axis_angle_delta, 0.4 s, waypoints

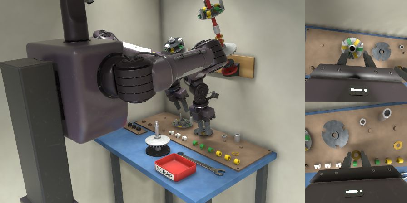R 611 -59 915, 17 -2 -98, -13 -99 0, 28. L 688 132 960, 39 -5 -92, -10 -100 1, 46. Base. Camera -411 -786 1472, 66 68 -31, 70 -71 -5

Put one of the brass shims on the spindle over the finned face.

right position: -8.9 4.3 5.9; rotation: -0.51 0.83 -0.25 0.3; gripper: 0.0
left position: 2.0 1.4 -2.8; rotation: 0.20 -0.77 -0.60 2.5
base: 0.0 0.0 0.0
